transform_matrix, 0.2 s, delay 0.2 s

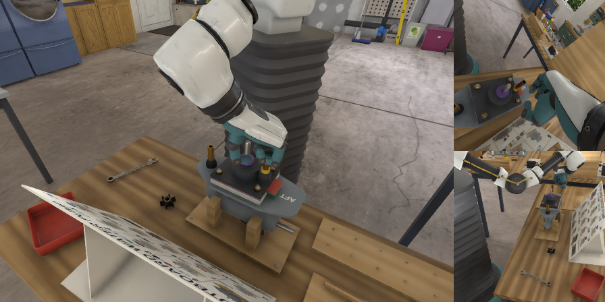R 506 -405 264, -1 1 -100, 29 96 0, 9, tips 17 30 106, 18 64 108, 6 43 74, -10 40 66, -21 39 60. Base. Camera 797 -609 562, -71 35 -61, 44 90 1
matrix: -0.958 0.285 -0.007 0.506 0.285 0.958 0.005 -0.405 0.008 0.003 -1.000 0.264; gripper: 0.009; thumb: 0.017 0.030 0.106; index: 0.018 0.064 0.108; middle: 0.006 0.043 0.074; ring: -0.010 0.040 0.066; little: -0.021 0.039 0.060
base: 0.000 0.000 0.000

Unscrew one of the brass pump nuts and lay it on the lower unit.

matrix: -0.991 0.130 0.000 0.505 0.130 0.991 -0.002 -0.399 0.000 -0.002 -1.000 0.214; thumb: 0.017 0.030 0.107; ring: -0.010 0.041 0.066; little: -0.022 0.039 0.059
